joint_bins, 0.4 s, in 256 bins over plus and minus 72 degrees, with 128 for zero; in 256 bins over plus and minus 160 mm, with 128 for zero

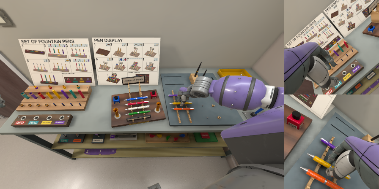R joints 28 73 -45 107 37 -54 65, 386 -383 44, -14 6 -99, 92 -35 -16, 7, tips 15 35 124, 24 56 126, 7 58 125, -10 40 63. L joints 96 80 -84 98 98 -53 -15, 472 366 267, 0 0 -100, -86 50 0, 28, tips 15 -25 124, 24 -68 125, 6 -68 125, -10 -40 66. Torso joints 519. Base. Head -21 50. Camera 100 -28 590, 60 -23 -77, -36 -93 0

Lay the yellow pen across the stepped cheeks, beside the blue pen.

146 110 129 138 128 97 123 0 128 128 128 128 128 128 128 128 128 128 129 126 128 128 128 128 128 128 128 75 128 128 128 128 128 128 128 128 128 128 128 128 128 128 128 128 128 128
